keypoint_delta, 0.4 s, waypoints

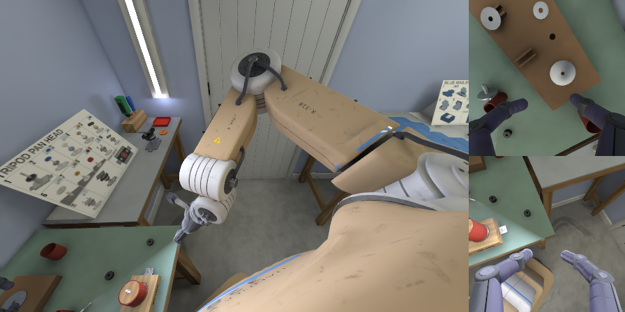R -147 478 206, -47 86 18, 36 1 93, 42, tips 0 -30 145, 0 29 146. L -559 533 41, 1 100 0, -84 1 54, 59, tips 0 42 143, 0 -34 134. Base. Camera 615, 0 69 73, 100 0 0

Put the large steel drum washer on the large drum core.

R500500500499500496502500505t500501500i500501500 L458528493502500493493501505t500494491i500502497 B500500500
